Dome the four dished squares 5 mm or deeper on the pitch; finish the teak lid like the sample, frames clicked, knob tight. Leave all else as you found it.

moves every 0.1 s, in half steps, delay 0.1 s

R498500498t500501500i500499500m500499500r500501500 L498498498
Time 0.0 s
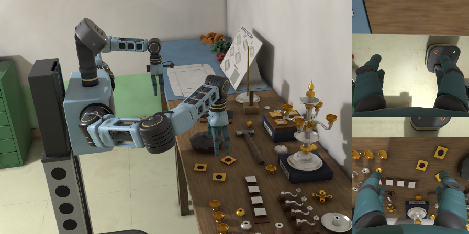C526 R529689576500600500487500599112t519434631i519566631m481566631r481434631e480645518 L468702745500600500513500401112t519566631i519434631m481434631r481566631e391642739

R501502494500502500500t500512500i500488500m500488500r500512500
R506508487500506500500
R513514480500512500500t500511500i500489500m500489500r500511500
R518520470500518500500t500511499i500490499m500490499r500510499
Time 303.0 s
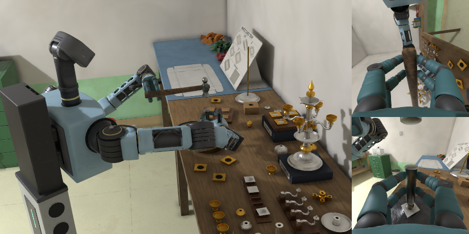C526 R523703652461501592592497539014t519486631i519517630m481516631r481485630e512663543 L469660646520502402522597507019t519517630i519482630m481485630r481520630e397699676

R498500498 L514606500491500535500e470542486
L553798508479500606500t500470484i499546463m499545464r499452459e432596466
R498502502 L557838510477500620500e445586460
R498504498 L518638501493500550500e476534484
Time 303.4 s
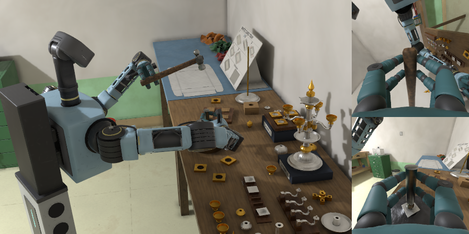C526 R523703652461501592592497539014t519486631i519517630m481516631r481485630e512664544 L468659645521502402524597507019t518517630i519482630m481484631r481518630e397699676

L473382492510500457500e516474512
R496502497 L443198490522500390500i499545464m499547463r499454461e558418534
L435168489522500376500i499547462m499543466r499450458e580390534
L469366492510500445500e533458513
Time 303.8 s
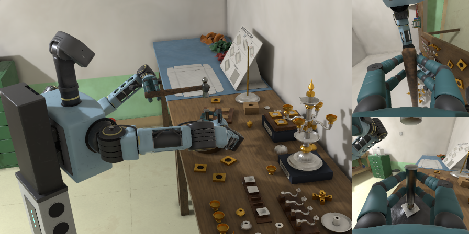C526 R523703652461501592592497539014t519486631i519517630m481516631r481485630e512664544 L469660646520502402522597507019t519517630i519482630m481485630r481520630e397699676

R498502498 L514606500493500535500e470542486
L553798510479500606500i499546463m499545464r499452459e432596466
L559838510477500622500e445586460
L518636501491500549500e474534484
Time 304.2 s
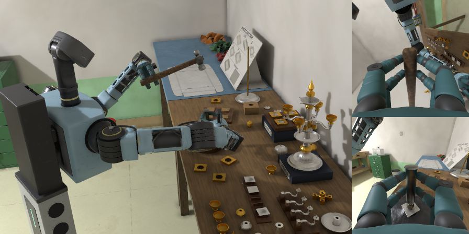C526 R523703652461501592592497539014t519486631i519517630m481516631r481485630e512664544 L468659645521502402524597507019t518517630i519482630m481484630r481518630e397699676

L473382492510500457500e516474512
L443198488524500390500i499545464m499547464r499454461e558418534
L435168489524500374500i499547463m499543467r499450459e580390534
R498500498 L469366492510500445500e533458511
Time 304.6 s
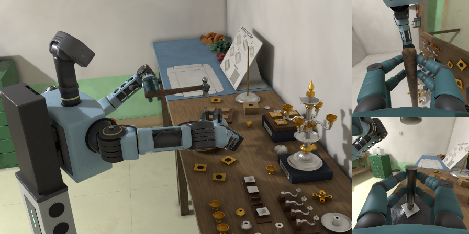C526 R523703652461501592592497539014t519486631i519517630m481516631r481485630e512663544 L469660646520502402522597507019t519517630i519482630m481485630r481520630e397699676

R498500498 L512606500491500535500e470542486
R498502500 L553798510479500606500t501470484i499546463m499546464r499452459e432596466
L557838510477500622500e443586460
L518636501493500550500e476534484
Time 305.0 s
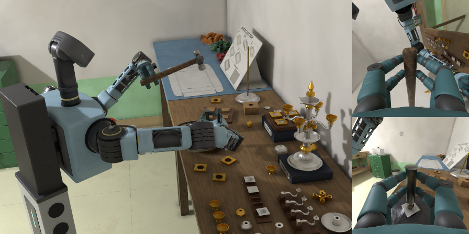C526 R523703652461501592592497539014t519486631i519517630m481516631r481485630e512664544 L468659645521502402524597507019t519517630i519482630m481483631r481518630e397699676

L477414493508500469500e509484509
L475386492512500459500i499545464m499548463r499454461e510478516
L492482497503500492500i499547462m499543465r499450458e499496504
R498500498 L506558499495500518500i499546463m499545464r499451458e491512493
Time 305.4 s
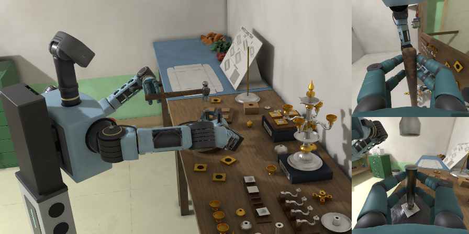C526 R523703652461501592592497539014t519486631i519517630m481516631r481485630e512664544 L469668645520503402512599506019t519517630i519482630m481484631r481518630e395702675

L508550501496500516500
R498502498
hold
L498498498501500494500
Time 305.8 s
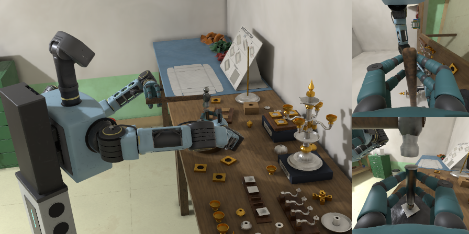C526 R523703652461501592592497539014t519486631i519517630m481516631r481485630e512663544 L470675646520503402503600504019t520517630i519482630m481484631r481519631e393703674

hold
hold
hold
L486428500502500470500
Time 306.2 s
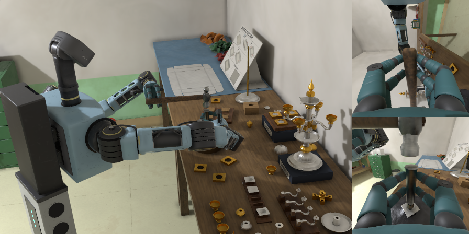C526 R523703652461501592592497539014t519486631i519517630m481516631r481485630e512663544 L470675646520503402503600504019t520517630i519482630m481484631r481519631e393703674

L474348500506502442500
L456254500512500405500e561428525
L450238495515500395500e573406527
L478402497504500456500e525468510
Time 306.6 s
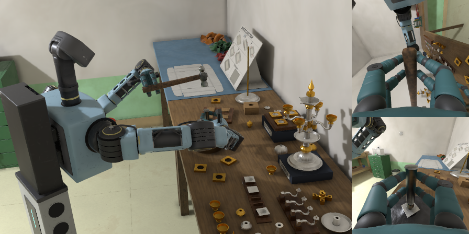C526 R523703652461501592592497539014t519486631i519517630m481516631r481485630e512663544 L467655646520501402528596507019t520516630i519481630m481485630r481519631e398698676

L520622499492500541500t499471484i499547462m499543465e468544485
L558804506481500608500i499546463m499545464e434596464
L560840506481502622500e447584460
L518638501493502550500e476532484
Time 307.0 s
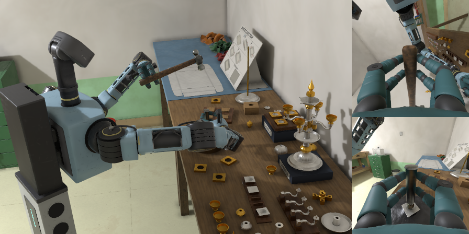C526 R523703652461501592592497539014t519486631i519517630m481516631r481485630e512664544 L469659646520500402525597506019t520517630i519482630m481484631r481518630e397699676

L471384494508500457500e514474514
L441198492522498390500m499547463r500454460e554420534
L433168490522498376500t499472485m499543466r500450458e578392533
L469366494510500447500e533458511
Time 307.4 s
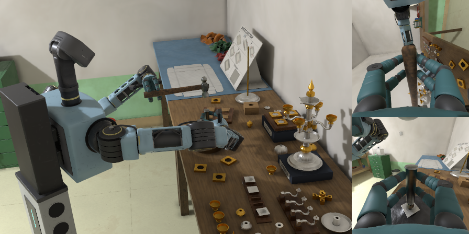C526 R523703652461501592592498539014t519486631i519517630m481516631r481485630e512663544 L469660646520501402523597505019t520517630i519482630m481485630r481519630e397699676

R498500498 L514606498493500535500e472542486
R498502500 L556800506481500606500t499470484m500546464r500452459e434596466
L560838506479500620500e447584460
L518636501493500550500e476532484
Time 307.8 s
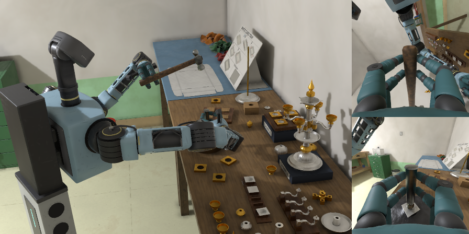C526 R523703652461501592592497539014t519486631i519517630m481516631r481485630e512664544 L469659646520501402525597506019t519517630i519482630m481484631r481518630e397699676

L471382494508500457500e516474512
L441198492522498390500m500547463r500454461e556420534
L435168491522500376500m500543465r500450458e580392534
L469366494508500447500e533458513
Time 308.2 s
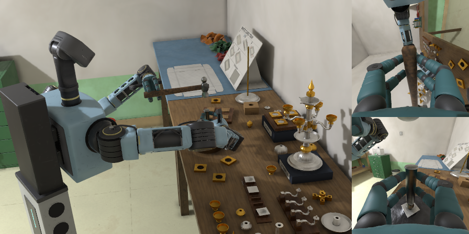C526 R523703652461501592592497539014t519486631i519517630m481516631r481485630e512663544 L469660646520501402523597506019t519517630i519482630m481485630r481519630e397699676

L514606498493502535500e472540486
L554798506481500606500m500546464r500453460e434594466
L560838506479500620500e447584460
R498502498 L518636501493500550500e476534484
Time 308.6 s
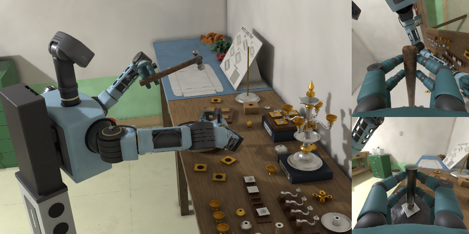C526 R523703652461501592592497539014t519486631i519517630m481516631r481485630e512664544 L469659646520501402524597506019t519517630i519482630m481483631r481518630e397699676

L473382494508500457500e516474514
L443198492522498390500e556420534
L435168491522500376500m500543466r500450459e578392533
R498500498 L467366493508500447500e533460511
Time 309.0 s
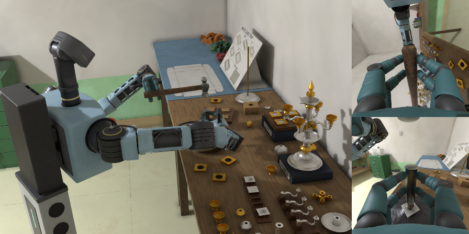C526 R523703652461501592592497539014t519486631i519517630m481516631r481485630e512664543 L469660646520501402523597506019t519517630i519482630m481485630r481520630e397699676

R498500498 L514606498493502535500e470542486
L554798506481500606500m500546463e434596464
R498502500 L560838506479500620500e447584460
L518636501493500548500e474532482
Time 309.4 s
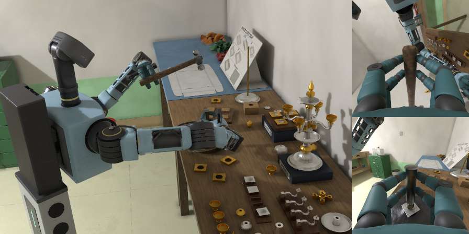C526 R523703652461501592592497539014t519486631i519517630m481516631r481485630e512664544 L469659646520501402524597506019t519517630i519482630m481483631r481518630e397699676

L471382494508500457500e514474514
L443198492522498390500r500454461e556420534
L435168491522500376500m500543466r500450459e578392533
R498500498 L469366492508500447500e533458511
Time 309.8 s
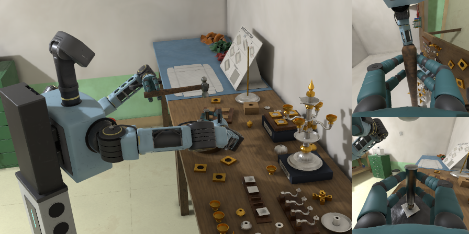C526 R523703652461501592592497539014t519486631i519517630m481516631r481485630e512664543 L469660646520501402522597506019t519517630i519482630m481485630r481520630e397699676

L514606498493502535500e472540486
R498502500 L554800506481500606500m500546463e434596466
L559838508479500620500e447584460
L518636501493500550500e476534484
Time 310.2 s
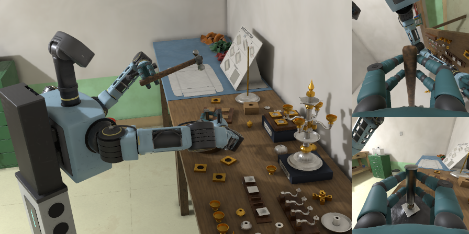C526 R523703652461501592592497539014t519486631i519517630m481516631r481485630e512664544 L469659646520501402524597506019t519517630i519482630m481483631r481518630e397699676

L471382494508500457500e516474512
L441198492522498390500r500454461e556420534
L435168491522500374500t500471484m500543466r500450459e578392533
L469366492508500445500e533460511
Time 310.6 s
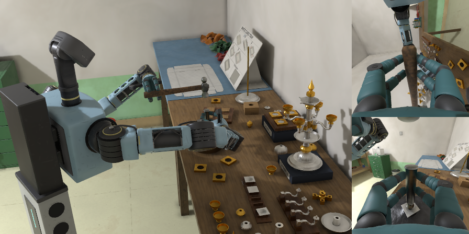C526 R523703652461501592592497539014t519486631i519517630m481516631r481485630e512663544 L469660646520501402522597506019t519517630i519482630m481485630r481520630e397699676

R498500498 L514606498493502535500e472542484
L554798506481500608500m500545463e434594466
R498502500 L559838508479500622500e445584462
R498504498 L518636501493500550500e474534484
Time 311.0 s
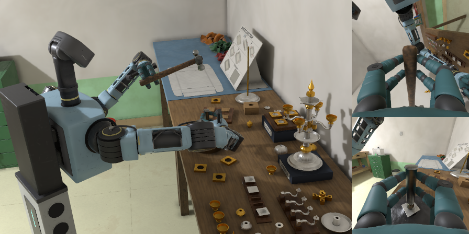C526 R523703652461501592592497539014t519486631i519517630m481516631r481485630e512664544 L469659646520502402524597506019t519517630i519482630m481484631r481518630e397699676

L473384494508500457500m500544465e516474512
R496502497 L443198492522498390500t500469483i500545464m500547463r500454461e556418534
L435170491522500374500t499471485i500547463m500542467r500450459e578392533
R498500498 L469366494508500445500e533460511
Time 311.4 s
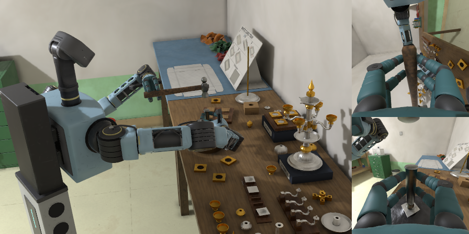C526 R523703652461501592592497539014t519486631i519517630m481516631r481485630e512664544 L469660646520502402522597506019t519517630i519482630m481485630r481520630e397699676

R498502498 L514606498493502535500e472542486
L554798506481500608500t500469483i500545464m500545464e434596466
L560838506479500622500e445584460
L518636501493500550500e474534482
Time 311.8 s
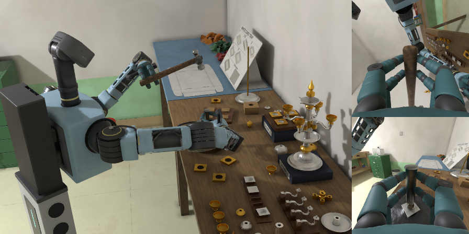C526 R523703652461501592592497539014t519486631i519517630m481516631r481485630e512664544 L469659646520502402524597507019t519517630i519482630m481484630r481518630e397699676

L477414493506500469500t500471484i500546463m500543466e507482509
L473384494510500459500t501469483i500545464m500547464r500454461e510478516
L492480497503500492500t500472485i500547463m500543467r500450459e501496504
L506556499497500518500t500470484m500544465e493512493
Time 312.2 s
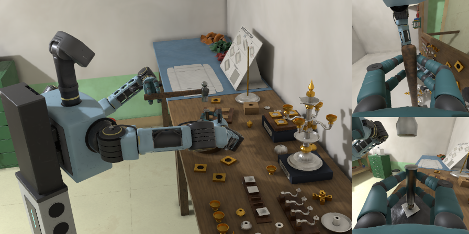C526 R523703652461501592592497539014t519486631i519517630m481516631r481485630e512664544 L469667646520502402513599505019t519517630i519482630m481484630r481519630e395701675

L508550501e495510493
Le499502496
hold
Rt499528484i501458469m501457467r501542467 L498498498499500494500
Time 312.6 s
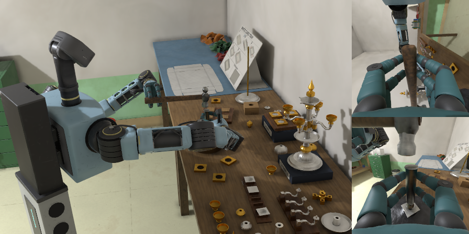C526 R523703652461501592592497539014t519486631i519517630m481516631r481485630e512664544 L470675646520502402503600503019t519517630i519482630m481485630r481519630e394703674

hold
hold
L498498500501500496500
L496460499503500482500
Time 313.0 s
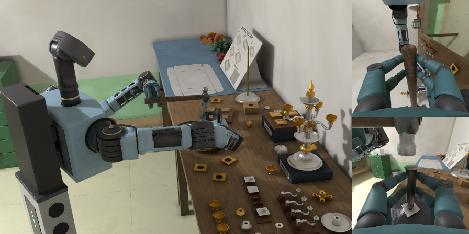C526 R523703652461501592592497539014t518486631i519517630m481516631r481486630e512663544 L470675646520502402504600502019t519517630i519482630m481485630r481519630e394703674

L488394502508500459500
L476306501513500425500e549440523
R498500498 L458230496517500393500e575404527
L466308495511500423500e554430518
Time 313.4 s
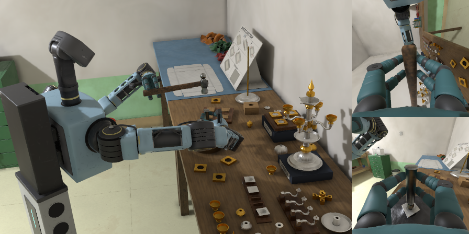C526 R523703652461501592592497539014t518486631i519517630m481516630r481486630e512663544 L469661647520501402522597506019t519516630i519481630m481485630r481519630e397699676

L499512496498502500500e497508495
L540726504486500581500e447578476
L565854509480500628500e441596461
R498502500 L542754506485500591500e462560472
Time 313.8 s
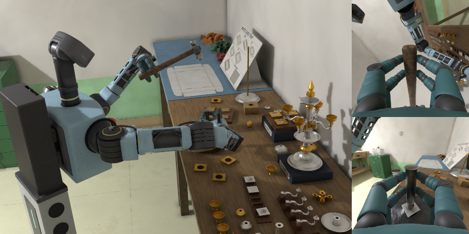C526 R523703652461501592592497539014t518486631i519517630m481516631r481486630e512664544 L468651646520501402534594508019t519517630i519482630m481484630r481519630e400696677

L493508495500500502500e494504499
L453276491514498419500e531448525
L433154490520498372500e572396534
R498500498 L447254490515500405500t499471484i500547462m500542467
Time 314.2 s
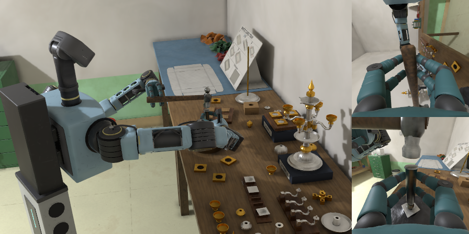C526 R523703652461501592592498539014t518486631i519517630m481516630r481485630e512663543 L471667647520501402514599504019t519516630i519481630m481486630r481520631e397700675

L491488495501502492500
L538716503487500577500
R498502500 L567850512480500626500m500545465e441594463
L542752506485500591500
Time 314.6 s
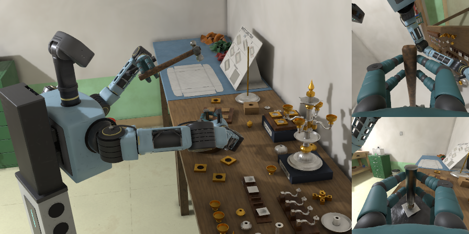C526 R523703652461501592592497539014t518486631i519517630m481516631r481486630e512664544 L468652646520501402534594508019t519517630i519482630m481484630r481519630e400696676

R498504498 L493506495500500502500
L453274491514498417500
R498500498 L433152490520498372500e572394536
L447254490m500542467
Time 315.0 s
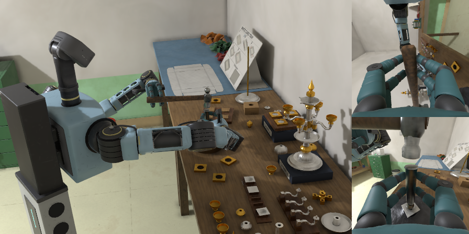C526 R523703652461501592592498539014t518486631i519517630m481516630r481485630e512664544 L471667647520501402513599503019t519517630i519482630m481486630r481520631e397701675

L491488495501502492500
L538716503487500577500
R498502500 L565850509480500626500i500546463m500544465r500451458e441592463
L542752506485500591500
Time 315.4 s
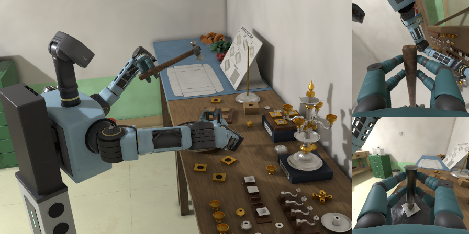C526 R523703652461501592592497539014t518486631i519517630m481516631r481486630e512664544 L468652646520501402534594508019t519517630i519482630m481484630r481519631e400696676

L493506495500500502500
L453274491514498417500
L433152490520498372500e572396536
L447254490516500403500m500542467r500450458
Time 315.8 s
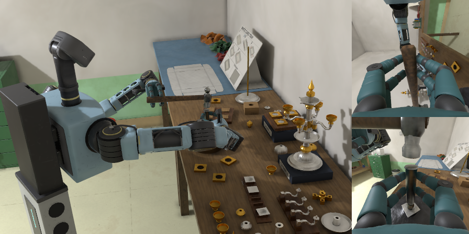C526 R523703652461501592592498539014t518486631i519517630m481516630r481486630e512663543 L471667647520501402513599503019t519516630i519481630m481486630r481520631e397701675

L490488497501502492500
L538716503487500577500m500545466
L567848512480500626500e443592462
L542752504485500589500e461556474
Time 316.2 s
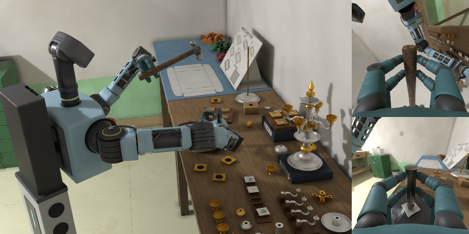C526 R523703652461501592592497539014t518486631i519517630m481516631r481486630e512664544 L468652646520501402533594507019t518517630i519482630m481484630r481518630e400696676

R498502498 L493506495500500500500e493500503
L453276491514498417500m500546464r500452459e533446527
L433152490520498372500e572396536
R498500498 L447252490515500405500m500543466e559418523
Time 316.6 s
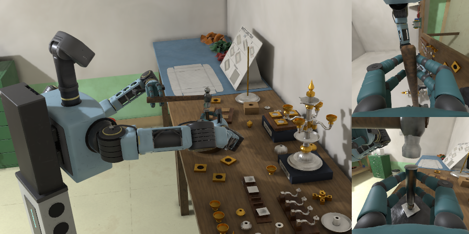C526 R523703652461501592592498539014t518486631i519517630m481516630r481485630e512664544 L471668647520500402514599503019t519516630i519481630m481485630r481520630e396701675

L491486495501502492500e502498498
L538716503487500577500m500545464e451572477
R498502500 L565850511480500626500e443594462
L542752506485500589500
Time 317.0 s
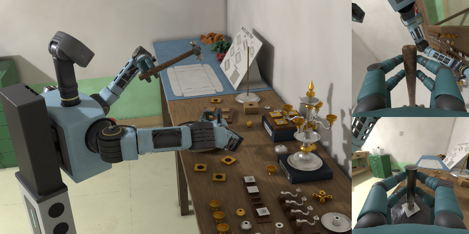C526 R523703652461501592592497539014t518486631i519517630m481516631r481486630e512664544 L468652646520501402533594507019t518516630i519482630m481484631r481518630e400696677

R498502498 L493506495502500500500
L455274490514498417500e535446525
L435152491520498372500e572394536
L447252490514500405500m499543466
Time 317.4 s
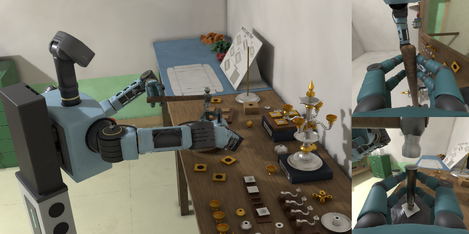C526 R523703652461501592592498539014t518486631i519517630m481516630r481485630e512664544 L472668647520501402513599504019t519516630i519481630m481485630r481520631e397701675

R498500498 L490488497501502492500
L536716503487502577500
R500502500 L565850511480500626500m499545464e443592464
L542752504485500589500
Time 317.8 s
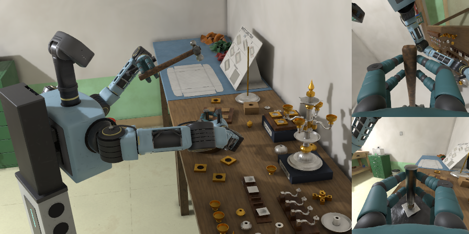C526 R523703652461501592592497539014t518486631i519517630m481516631r481486630e512664544 L468652646520501402533594507019t518517630i519482630m481484631r481518630e400696676

L493506495502500500500
L453274491514498417500
L435152491520498372500e574394537
L449252491514500405500i499547462m499542467
